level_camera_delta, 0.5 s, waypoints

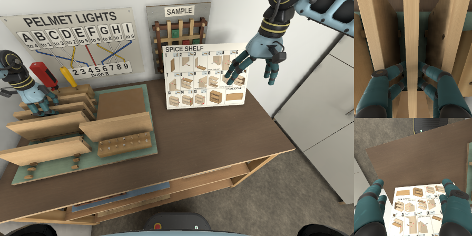R 235 286 389, 0 100 0, -100 0 0, 112, tips 19 -66 131, 19 66 131, -19 66 131, -19 -66 131. L -526 457 395, 0 100 0, -22 0 97, 10, tips 19 12 130, 19 -14 131, -19 -14 130, -19 13 130. Base. Head 0 52. Camera 574, 0 79 61, 100 0 0

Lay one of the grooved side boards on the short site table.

R500500500500500500500 L500475500500500500490t500464473i500550450m500549451r500453452 B500500500
